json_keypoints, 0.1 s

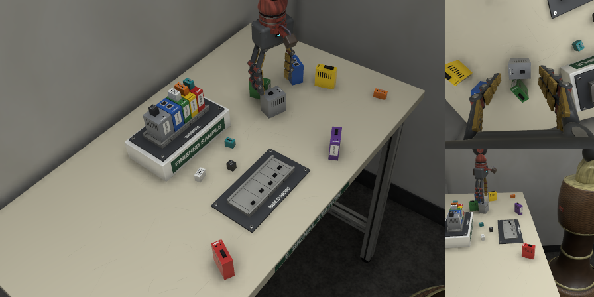R 727 -51 991, 0 0 -100, 50 87 0, 80. Camera 245 895 1842, 40 -57 -72, -86 -50 -8
{"arm": {"points": [726.7, -50.7, 1110.5, 702.1, -94.3, 990.5, 752.5, -7.4, 990.6]}}

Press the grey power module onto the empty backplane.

{"arm": {"points": [726.3, -51.6, 1098.0, 701.7, -95.3, 978.0, 752.0, -8.4, 978.0]}}
